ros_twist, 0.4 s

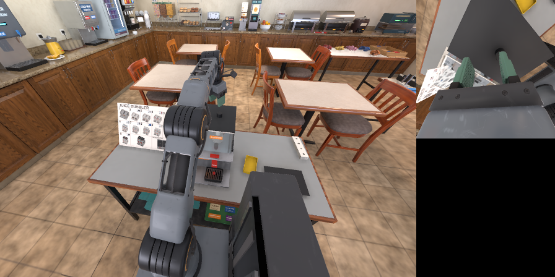R -14 -579 1163, -14 -15 -98, -71 70 0, 50. Base. Head -83 43. Camera -51 84 1529, 9 -73 -68, -99 -12 0

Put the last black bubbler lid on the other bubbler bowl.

twist: {linear: {x: 0.000, y: 0.000, z: 0.000}, angular: {x: 0.00, y: 0.00, z: 0.00}}
gripper: {position: 0.050}
cmd_vel: {linear: {x: -0.216, y: -0.001}, angular: {z: 0.025}}
head: {pan: 0.00, tilt: 0.00}
